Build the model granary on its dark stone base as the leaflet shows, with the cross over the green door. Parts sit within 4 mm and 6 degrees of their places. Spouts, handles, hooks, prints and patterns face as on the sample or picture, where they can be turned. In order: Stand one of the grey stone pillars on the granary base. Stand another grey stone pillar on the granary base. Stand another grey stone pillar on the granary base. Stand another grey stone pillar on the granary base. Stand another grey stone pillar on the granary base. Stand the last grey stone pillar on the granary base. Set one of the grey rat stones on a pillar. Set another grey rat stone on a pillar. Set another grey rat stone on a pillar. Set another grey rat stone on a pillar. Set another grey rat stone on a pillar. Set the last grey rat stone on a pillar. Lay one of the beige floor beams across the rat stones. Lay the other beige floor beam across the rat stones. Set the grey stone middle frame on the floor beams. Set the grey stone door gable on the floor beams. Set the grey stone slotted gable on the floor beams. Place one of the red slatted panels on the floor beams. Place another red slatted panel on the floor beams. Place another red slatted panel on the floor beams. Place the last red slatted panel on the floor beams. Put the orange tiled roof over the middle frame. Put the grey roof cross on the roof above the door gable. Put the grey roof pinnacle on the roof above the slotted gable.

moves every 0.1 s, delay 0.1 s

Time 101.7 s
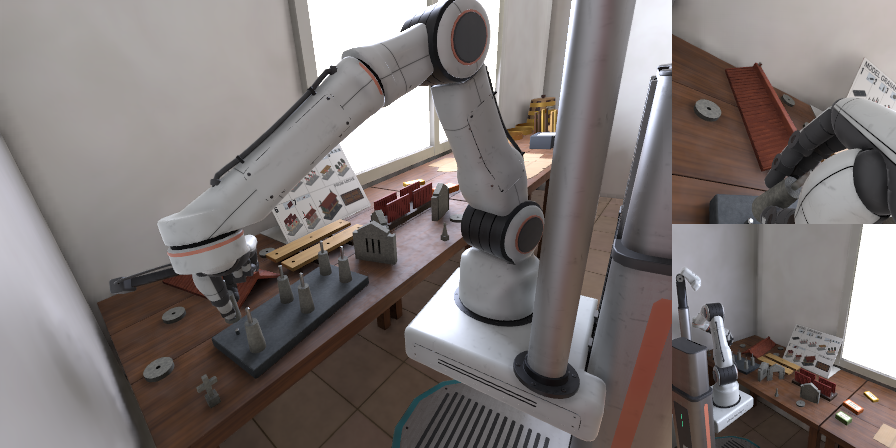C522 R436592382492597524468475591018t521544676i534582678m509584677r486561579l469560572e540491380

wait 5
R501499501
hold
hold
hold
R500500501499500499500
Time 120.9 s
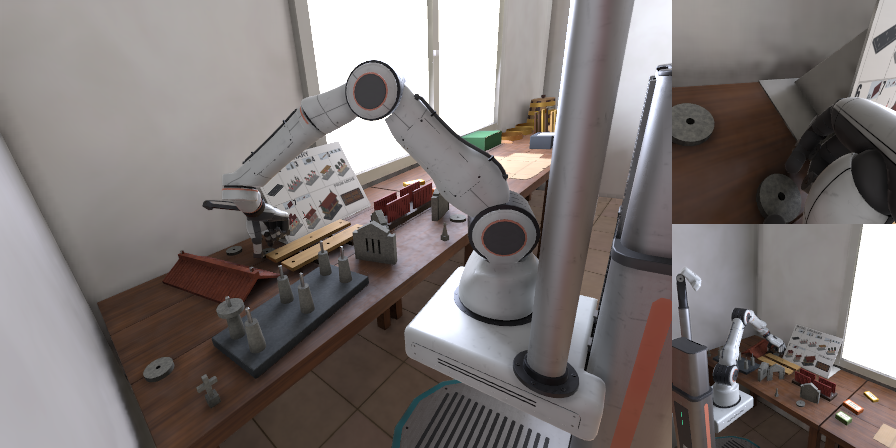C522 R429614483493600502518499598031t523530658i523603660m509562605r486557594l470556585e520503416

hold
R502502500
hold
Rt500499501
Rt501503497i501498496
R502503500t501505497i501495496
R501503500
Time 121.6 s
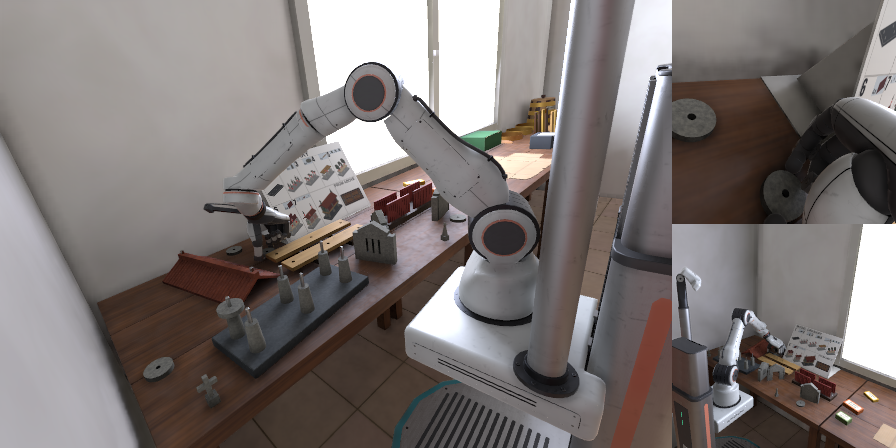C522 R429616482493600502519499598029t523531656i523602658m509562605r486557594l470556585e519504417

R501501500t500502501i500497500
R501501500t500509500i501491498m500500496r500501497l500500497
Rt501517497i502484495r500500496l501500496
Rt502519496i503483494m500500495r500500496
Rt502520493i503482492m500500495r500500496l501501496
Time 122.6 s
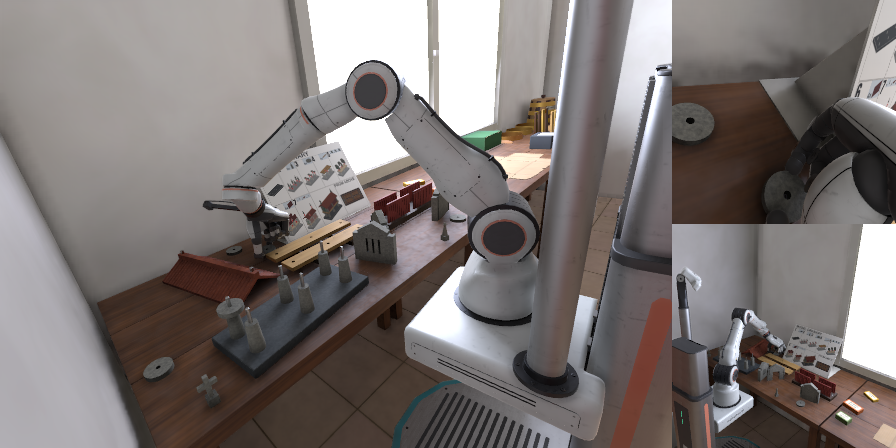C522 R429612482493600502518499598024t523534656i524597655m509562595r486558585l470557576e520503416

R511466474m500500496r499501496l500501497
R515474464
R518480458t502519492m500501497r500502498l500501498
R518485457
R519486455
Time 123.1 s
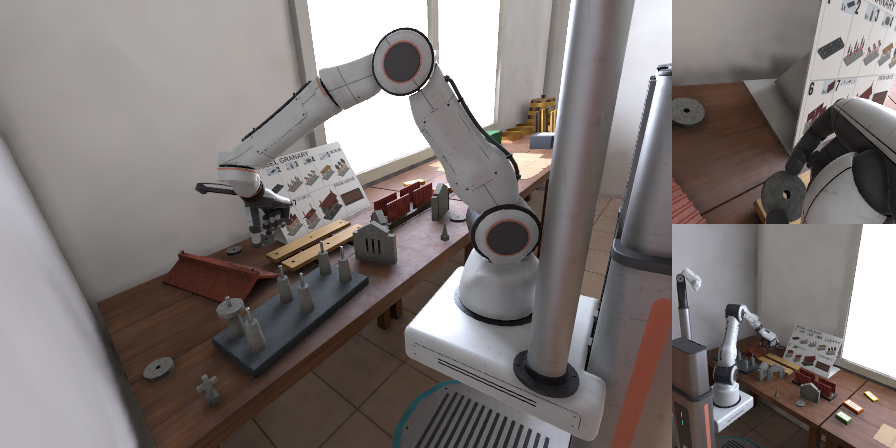C522 R436597465492600503518498598024t524535656i524597656m509563590r486559580l469559573e531494408

R519486455m500501500r499502499
R519486455
R519486455
R519486455
R519486456
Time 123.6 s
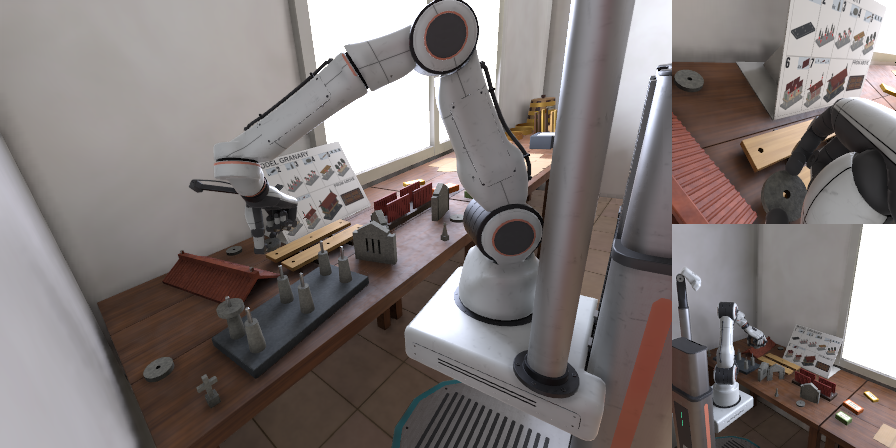C522 R446589440492600504519498598025t524535656i524598656m509564589r485561579l469559572e544488399

R518487456
R518487455
R518488456
R517492459
R513501471
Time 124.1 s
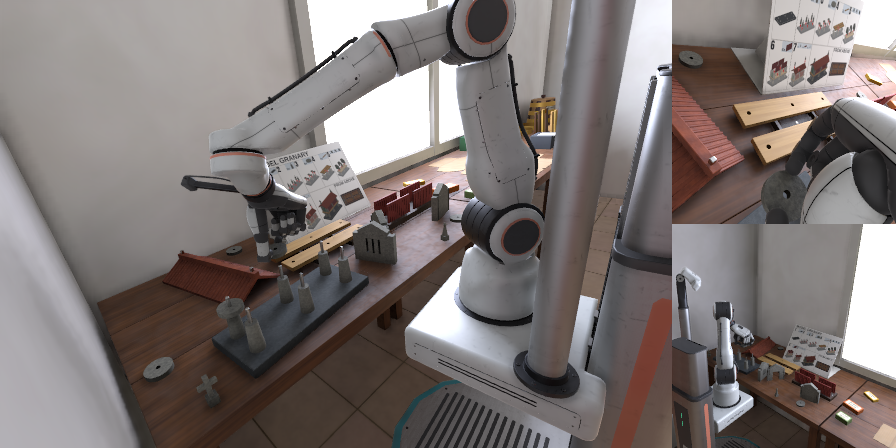C522 R455583416492600504519498598025t524535656i524598656m509564589r485561579l469559572e555485395

R508508483
R504507493
R501502498
hold
hold
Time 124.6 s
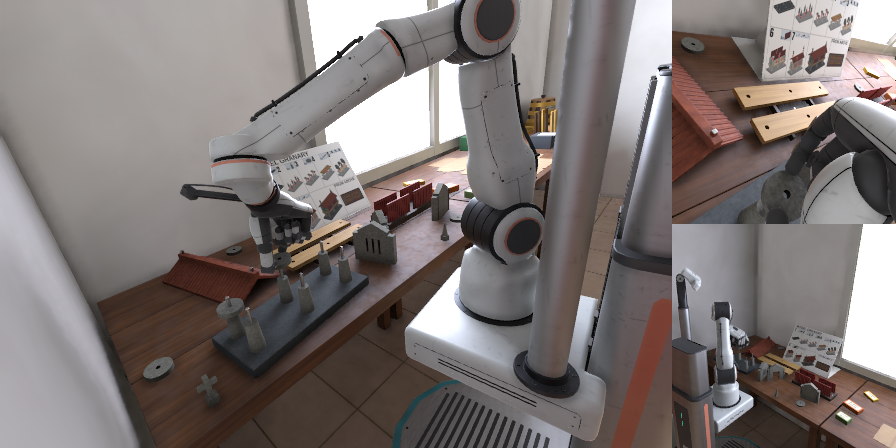C522 R458585409493600503519498598025t524535656i524598656m509564589r485561579l469559572e556485393

R501500500498500500500
R500501501493500503500
R500503502489500505500
R500503502491500504500
R501503501496500502500
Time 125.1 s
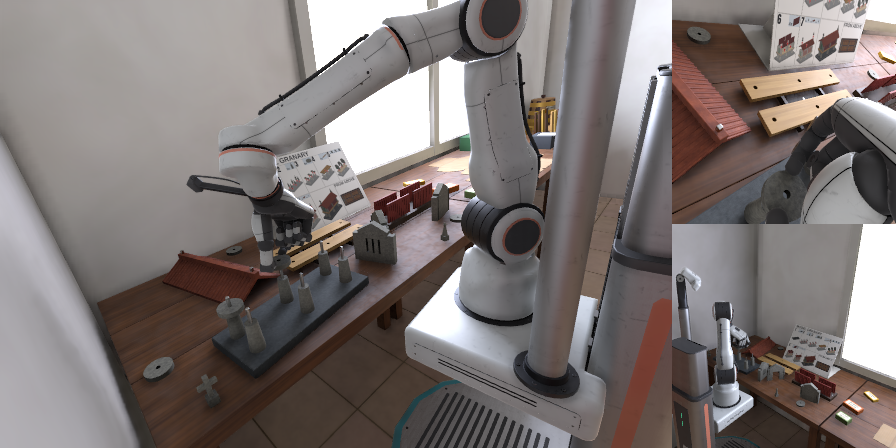C522 R457586408489599492519510598024t524535655i524598656m509564589r485561579l469559572e559484395

R501504500
R501504500
R501504500
R501504501
R501505501
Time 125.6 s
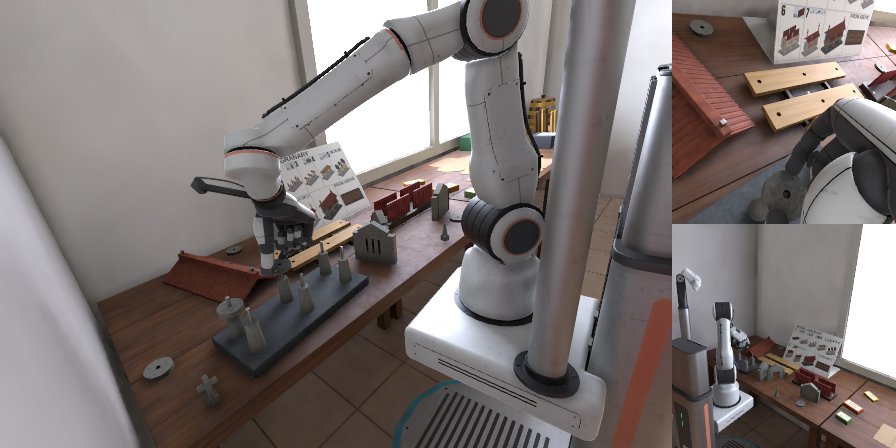C522 R457589408488599490518512598024t524535655i524598656m509564589r485561579l469559572e559484395

R501505501
R501504500
R501503500
R501504501
R501504501
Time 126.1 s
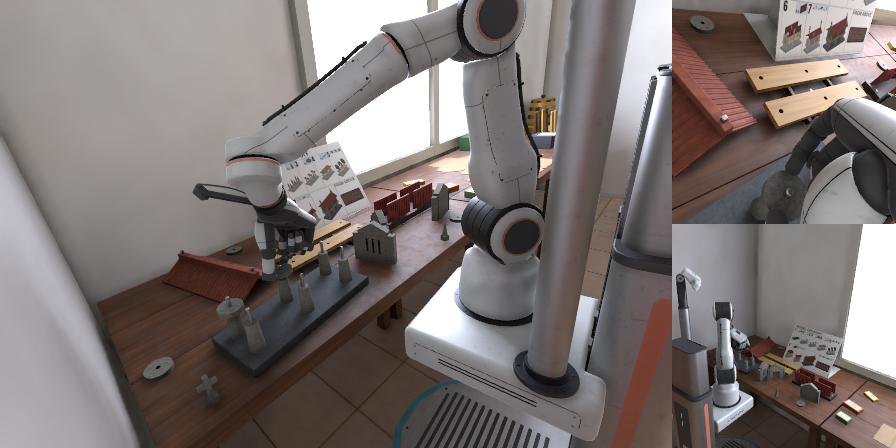C522 R457592408488599490518512598024t524535655i524598656m509564589r485561579l469559572e558484395

R501504501
R501504500
R501504500
R501504501
R501503501
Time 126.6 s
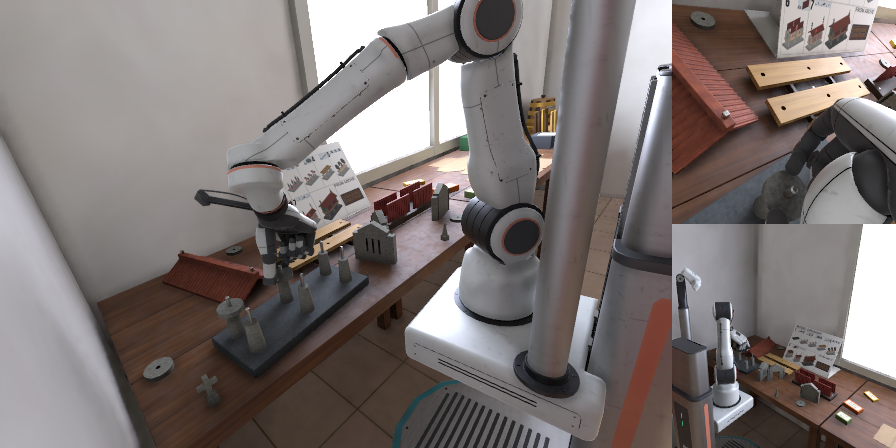C522 R457594408488599490518512598024t524535655i524598656m509564589r485561579l469559572e557485395

hold
R501499500
hold
hold
R501499501
hold
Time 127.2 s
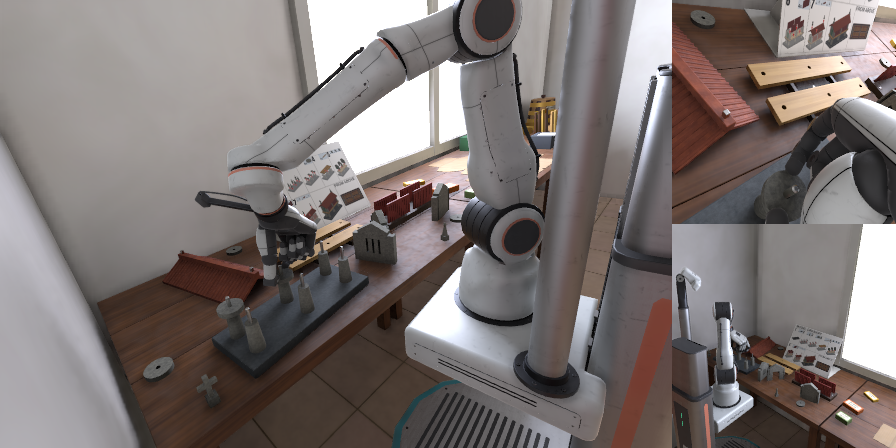C522 R457595408488599490518512598024t524535655i524598656m509564589r485561579l469559572e557485395

hold
R501500500t501512495i502490497
R501501500t500503499i500497500
Rt500499500i500501500
Rt500498500i500502500
Rt500498500i500502500
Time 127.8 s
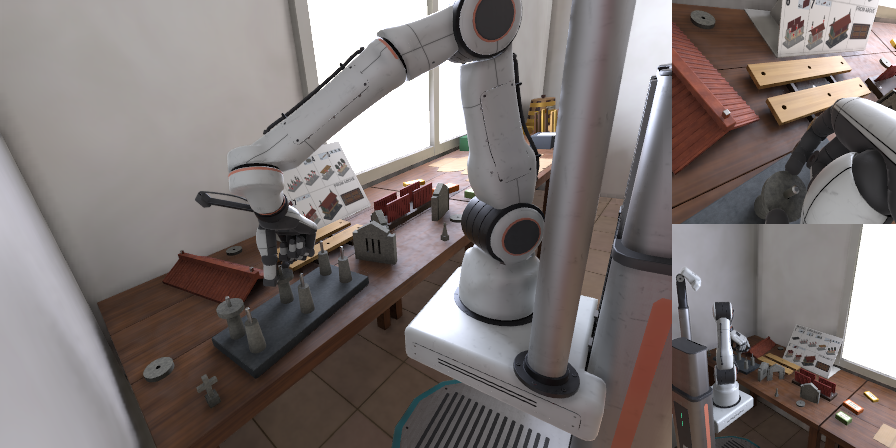C522 R457595408488599490518512598026t524534655i524598656m509564589r485561579l469559572e557485395

Rt499497500i499502501
Rt499496504i498504505
R501497501t499497503
R501489501t500498503i500501502m500498506r500498505l501498504
R502478501m500499508l500498505
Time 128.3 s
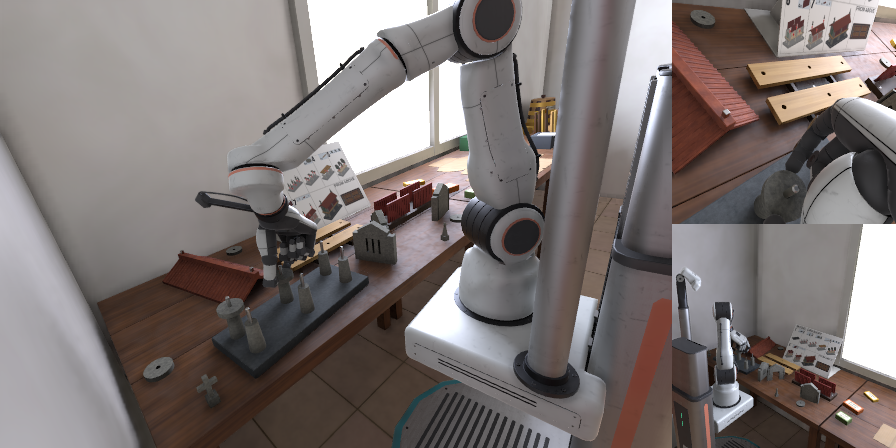C522 R457594408488599490518512598033t523529658i522604661m509564589r485561579l469559572e557485395

R505465504500501500500i500500499m500500508r501497509l500498508
R510458508500503500500t500501500m500500509r501499506l500499506
R520461515501505500500m500499507r500500505l501500504
R530471522501506499500m500499506r499500503l501500502
R538484528501508499500r499500503l501500502
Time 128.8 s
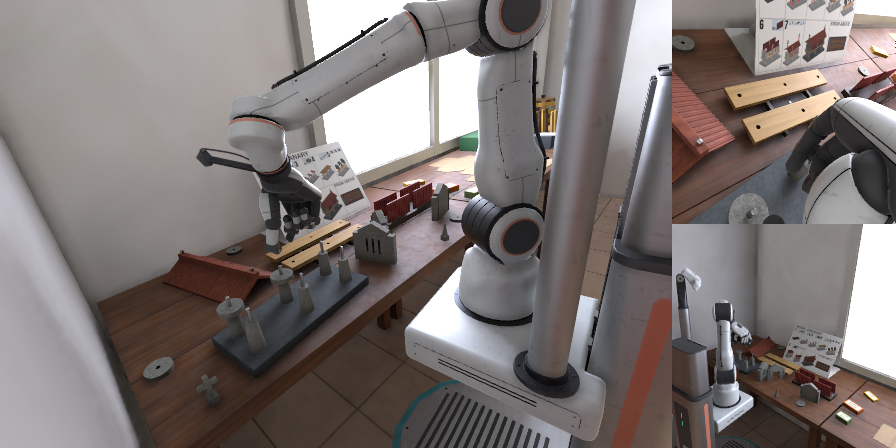C522 R463576413487599492523511597032t523530659i522603660m509562603r486558590l469557581e567483396

R542496531501509499500
R543503532501510499500r500499502l500499502
R543505532502510498500r500499502
R542506531502510498500l501499501
R542507531502510498500
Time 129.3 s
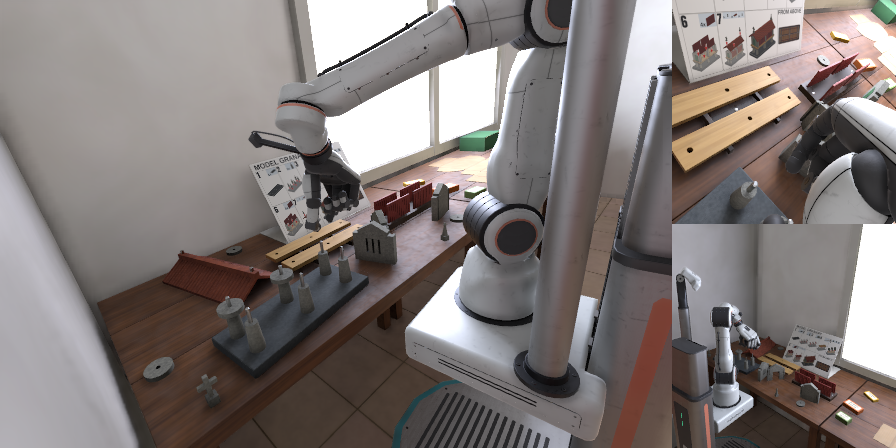C522 R486575429486599495539510591031t523530659i522603660m509562605r486557593l469555584e585484397

R542506532502510498500
R543506532502510498500
R543506531502509497500
R543507532502510497500
R542506532502510498500
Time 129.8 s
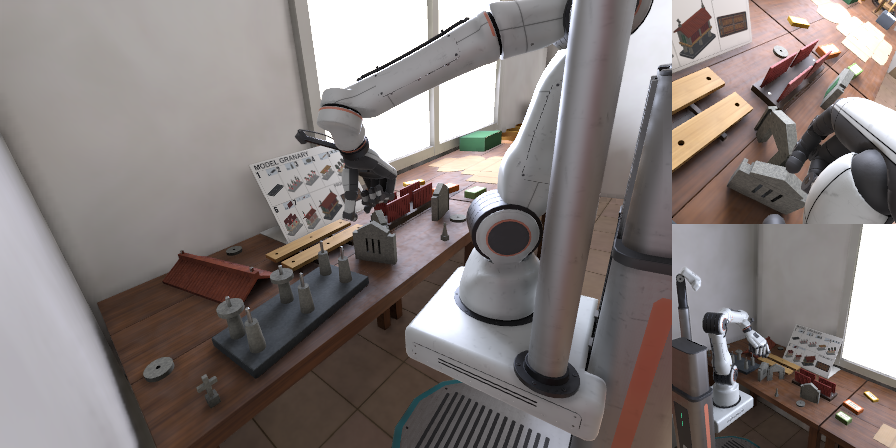C522 R509578446488599498555508583031t523530659i522603660m509562605r486557594l470555585e599487391

R542506531502510498500
R543506532502510497500
R542506532502510497500
R543507532502510497500
R542506531503510498500
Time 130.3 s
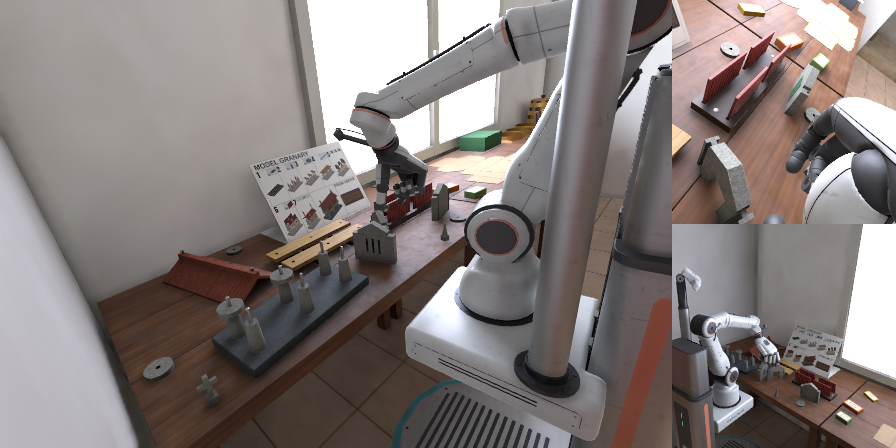C522 R532581464489599501569507572031t523530659i522603660m509562605r486557594l470555585e601490378

R542506531503510497500
R542506531502510497500
R541506532502510497500
R541506532502510497500
R542506532502510497500
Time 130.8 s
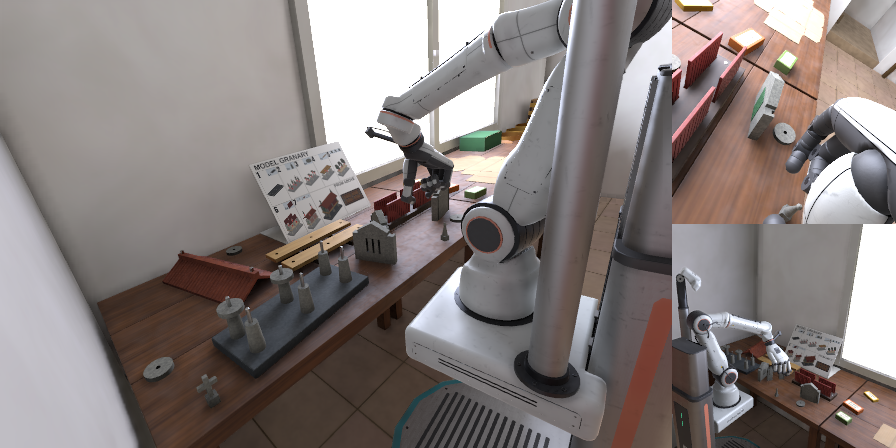C522 R555585480492600504581504559031t523530659i522603660m509562605r486557594l470555585e591489371

R543506532502510497500
R542507532502510497500
R542508531502510497500
R540514530502510497500
R537522528502509497500
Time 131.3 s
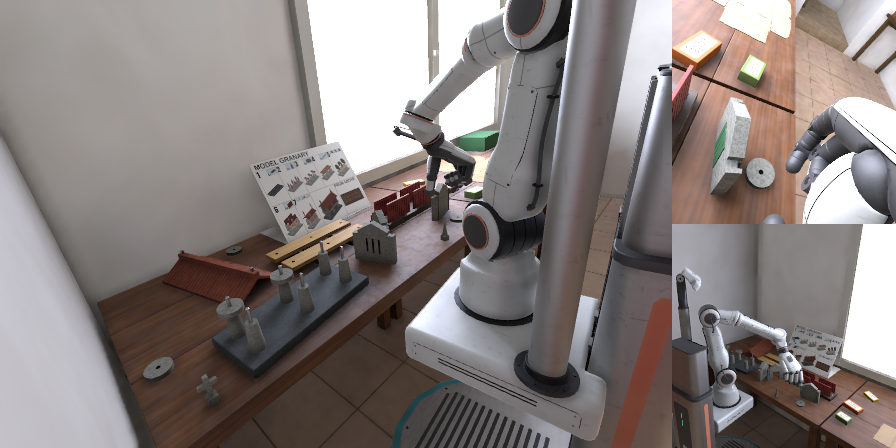C522 R578589497495600506590502543031t523530659i522603660m509562605r486557594l470555585e578485381

R529533522502507498500
R521540515501506498500
R512539509501504498500
R505531504
R501517500
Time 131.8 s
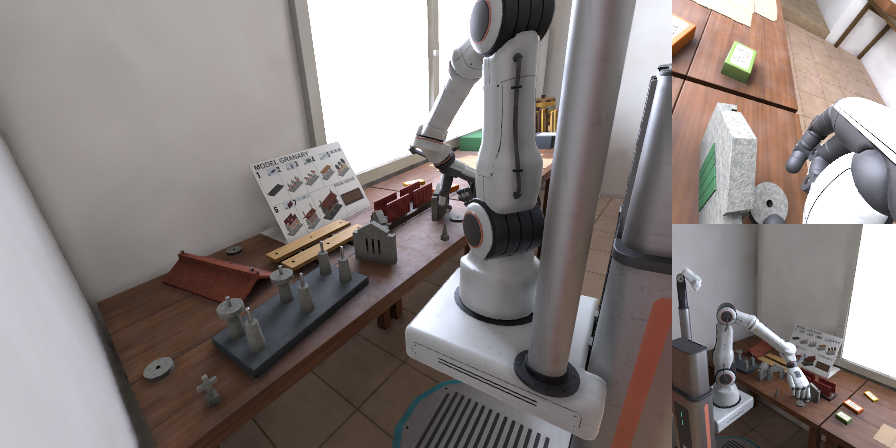C522 R590607506498600506594500534031t523530659i522603660m509562605r486557594l470555585e572483402

R500506499
hold
hold
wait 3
R499500499
hold
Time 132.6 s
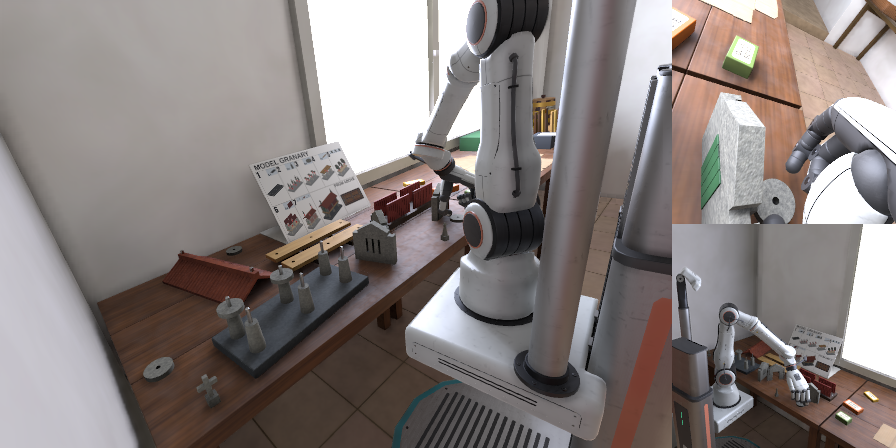C522 R590610506498600507594499534031t523530659i522603660m509562605r486557594l470555585e572483405

hold
hold
R500507500
R500513500
R500514500
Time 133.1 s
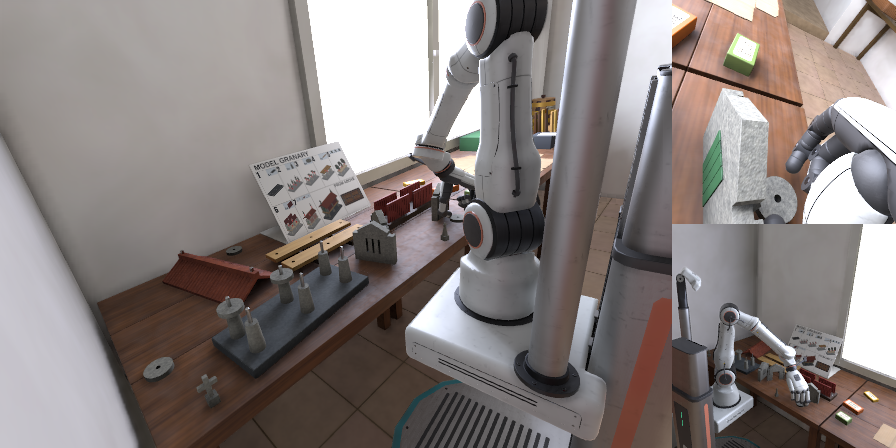C522 R590612506498600507594499533031t523530659i522603660m509562605r486557594l470555585e572483405

R500510500
R500505499
R500502499
Rt499500500
Rt499499500
Rt501502496i501497496
R501503499t501505497i501495497
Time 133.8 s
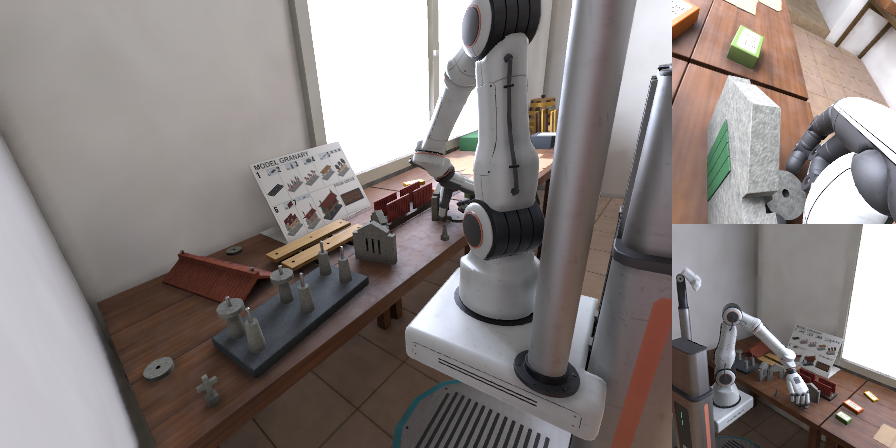C522 R590615506498600507594500534031t523530658i522603660m509562605r486557594l470555585e571484409

R500503499i501495498
R500501500t499502501i500498500
R500501500t500509499i501491497m500500496r500500496l500501497
Rt501517497i503484495l501500496
Rt502519496i503482494m500500495r500500496l501501496
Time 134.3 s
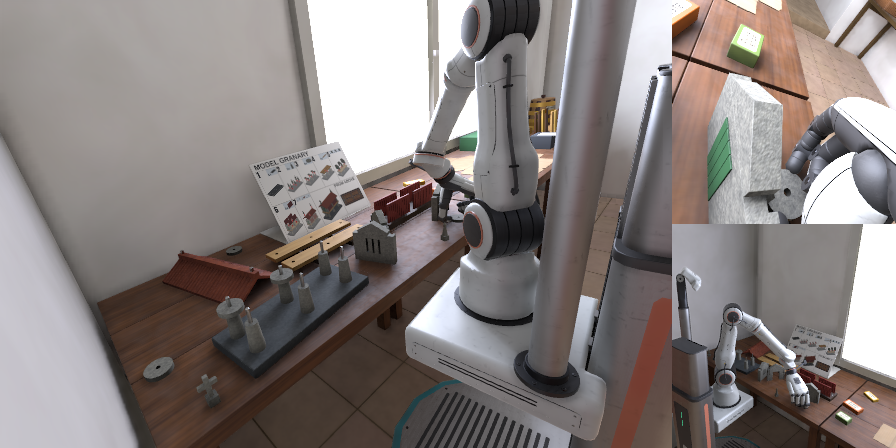C522 R590616506498600507594499534027t523532656i523600657m509562604r486557593l470555584e571484409

Rt502519493i503482492m500500495r500500496l501501496
R500500499i503481492r500501496
R500493499m500500496r500501496l501501497
R499482498m500500496r500501496l500501497
R493469494
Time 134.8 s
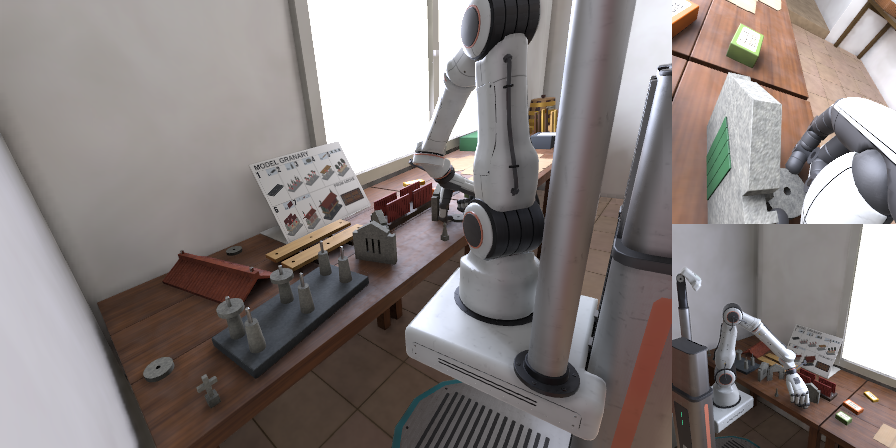C522 R590615506498600507594499533025t524534655i523600657m509562597r486558586l470557578e571484408

R485463487m500500496r500501496l500501497
R475469479500498500500m500500496l500501497
R467478471500497500500
R462485467499497500500t501517494m500502498r499502498l500501498
R461488466499497501500
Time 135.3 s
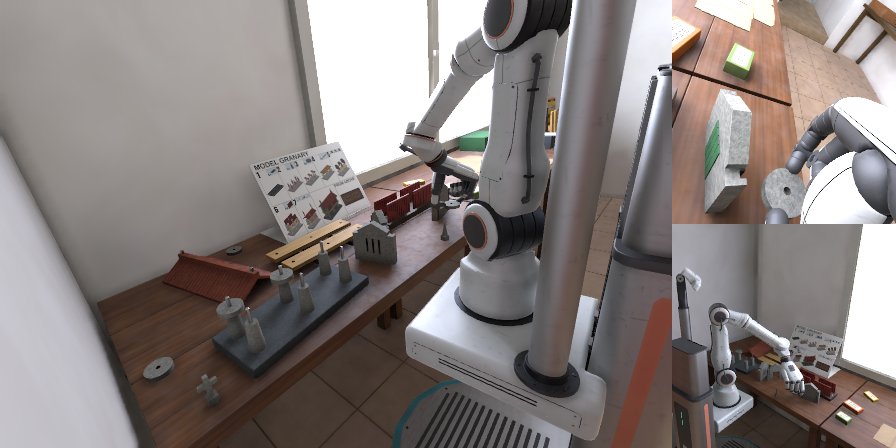C522 R580599498499600508593498535025t524534655i523600657m509562590r486559581l469559573e575483390

R461489467498496501500
R461489466498496501500
R461489466498496502500
R461489466498497502500
R461490467498497502500
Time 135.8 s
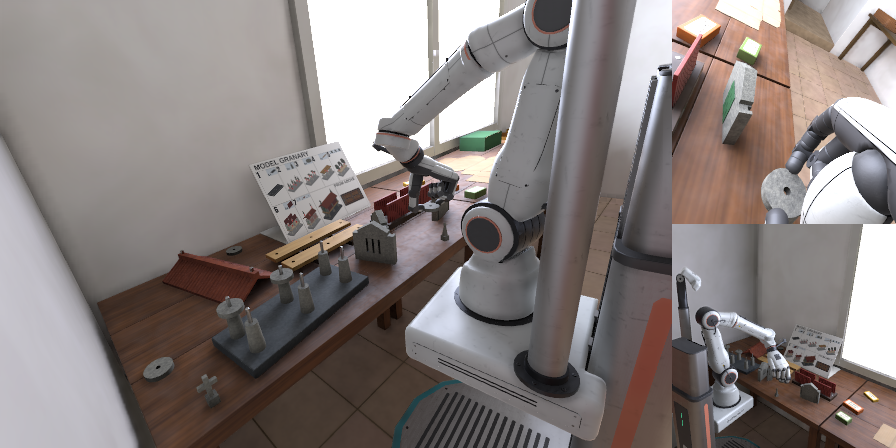C522 R558593479499600509591497541026t524534655i523600657m509564589r485560580l469559572e586486380

R460490466498496501500
R460489466498496501500
R461488467498497502500
R461489467498497502500
R460489466498496502500
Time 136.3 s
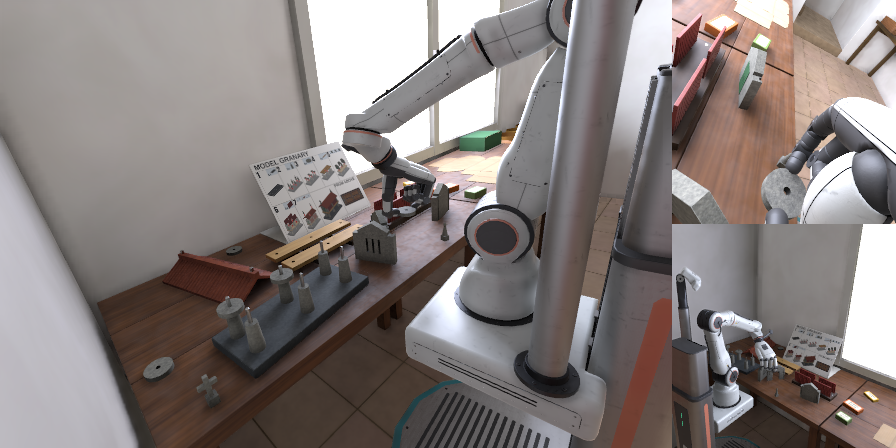C522 R537586461499600509589497546026t524534655i523600657m509564589r485560580l469559572e593486385

R461489466497496501500
R462489467497497501500
R461489467498497501500
R461489467498496501500
R461489466498496501500
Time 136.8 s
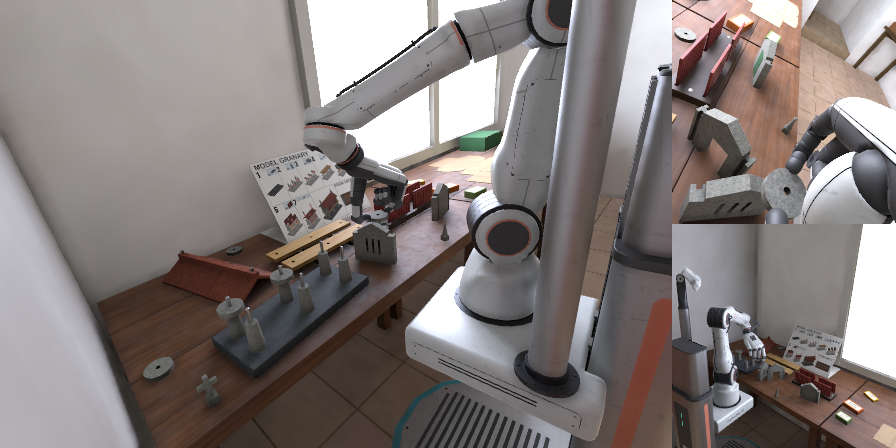C522 R515580443498600508586497551026t524534655i523600657m509564589r485560580l469559572e586484394

R461490467498497502500
R463499469499497502500
R468510472t500519494i503481493m500500499r500501499
R479518482
R491521493498499501500
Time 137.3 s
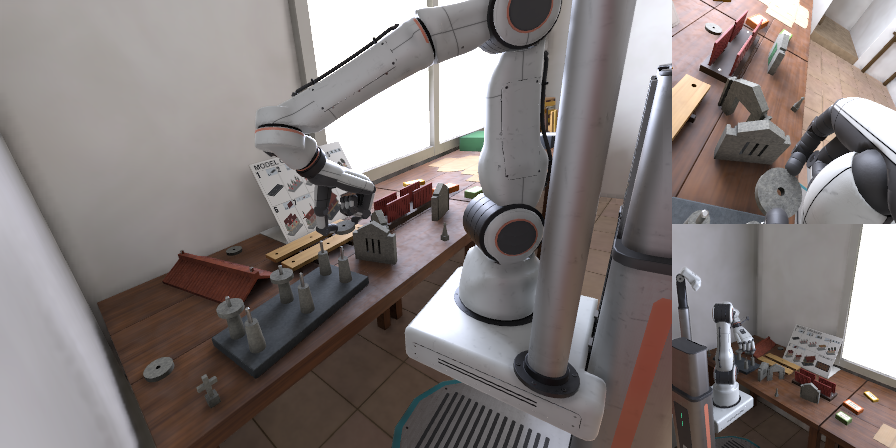C522 R495579425497600508583498556025t524535655i524597656m509564589r485560580l469559572e570483397

R498514499
hold
R501499500
Rt501515494i503486494
Rt500511495i502490496m500501499r500501499l500501499
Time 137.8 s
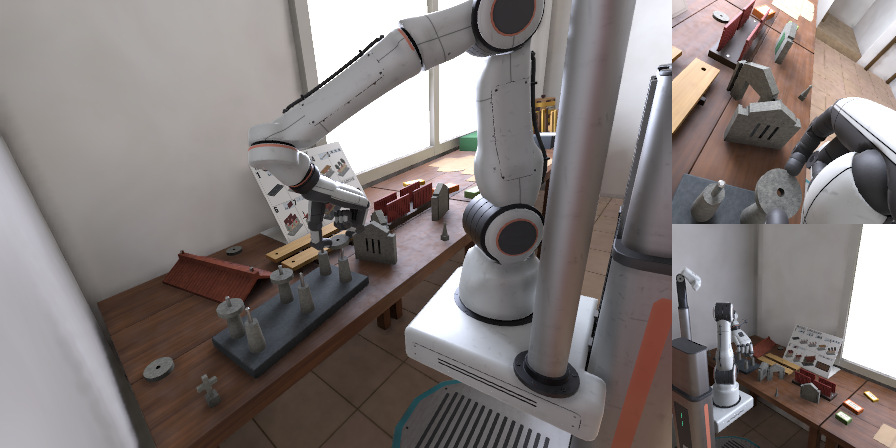C522 R492585423497600507583499556024t523535656i524597656m509564589r486561579l469559572e566483397

Rt500509496i501492497
Rl501500500
R501499501m500499501
hold
hold
hold
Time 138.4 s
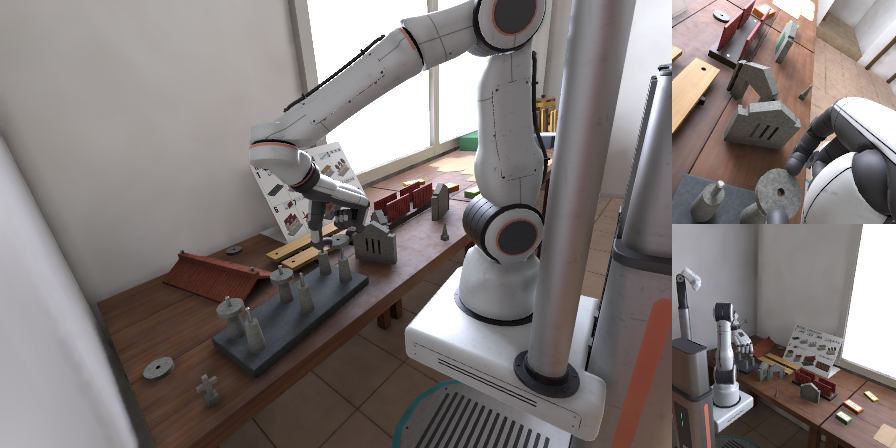C522 R492585423496600507583499557025t523534655i524597656m509564589r486562579l469560571e566483397

R502500500499500502500
R504502499496500506500
R506502499494500509500t501510497i502491497r499500500
R505502499495500509500t501513496i502488496
R503503500t501515495i502487495
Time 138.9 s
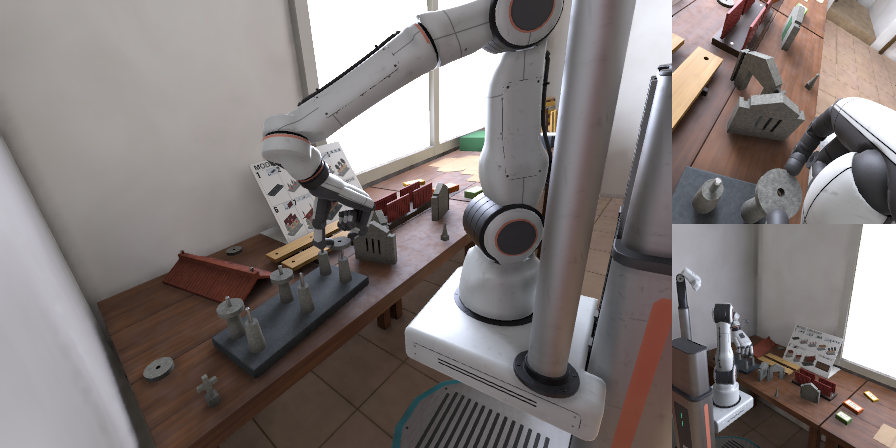C522 R493586423487599501582510556025t523534656i524597656m509564589r485561579l469560571e573483397

R501504500t501517494i502485494
R500504500
R501505500t501512496i502490496m500501499
R501505501t500509497i501492497
R501504501
